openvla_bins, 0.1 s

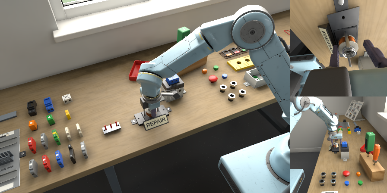R 31 66 894, 6 70 71, -38 -64 67, 57. Base. Camera 727, -6 -70 -71

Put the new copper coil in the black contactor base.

128 128 127 128 128 128 202 128 128 128
